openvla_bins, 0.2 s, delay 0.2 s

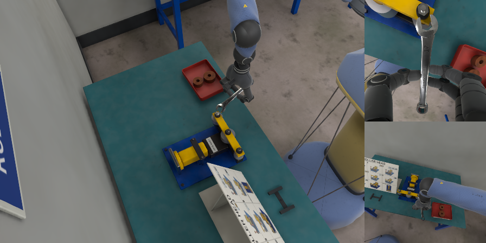R 226 -111 1286, 4 48 88, -68 -63 38, 12, tips 0 -19 159, 15 16 160, -15 15 159. Base. Camera 1182, -8 -51 -86

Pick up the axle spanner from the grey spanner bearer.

127 130 128 128 128 128 0 128 128 128 128 128 128 128 128 128 128 128 128
